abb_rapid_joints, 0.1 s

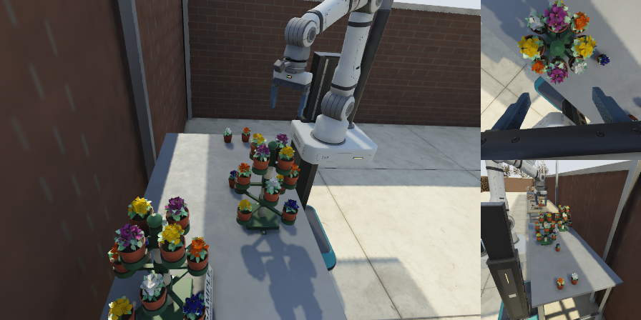R joints 51 -1 113 0 67 -11, 308 -302 1204, 0 -1 -100, -64 -77 0, 90. Torso joints 561. Base. Camera 1070 -534 1506, -83 10 -55, 8 99 7
MoveAbsJ [50.6,-0.8,112.9,0.0,67.5,-10.9], vmax, fine, tool0;
g_MoveTo 89.7;
Set_torso [561.5];
Set_base [0.0,0.0,0.0];

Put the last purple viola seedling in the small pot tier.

MoveAbsJ [51.2,-2.1,109.0,-0.1,72.9,-11.4], vmax, fine, tool0;
g_MoveTo 89.6;
Set_base [-0.2,0.0,0.0];
